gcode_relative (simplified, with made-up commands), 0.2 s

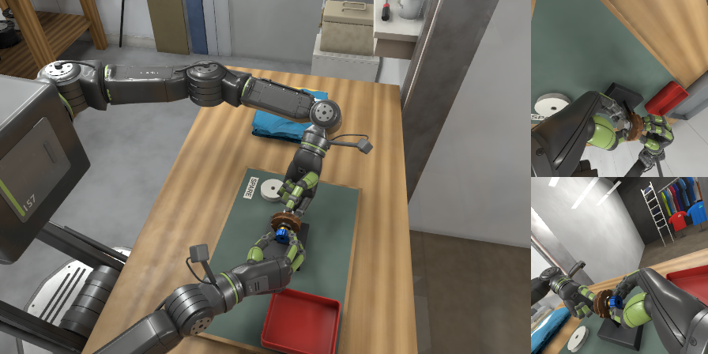R 592 26 95, 4 95 -30, 99 0 15, 20, tips 16 30 124, 24 64 125, 6 67 125, -10 42 56, -22 41 51. L 595 94 94, -27 -96 0, -2 1 100, 15, tips 15 -33 124, 23 -63 125, 6 -63 124, -10 -43 56, -22 -42 51. Base. Camera 664 -398 742, -16 65 -74, 97 25 1

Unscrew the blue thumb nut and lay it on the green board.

T1 G91 G1 X0.0 Y0.0 Z0.0 A0.0 B0.0 C0.0 S5.1
T1 M100 (ring) -0.4 1.2 -0.5
T2 G91 G1 X0.0 Y0.0 Z0.0 A0.0 B0.1 C0.1 S0.1
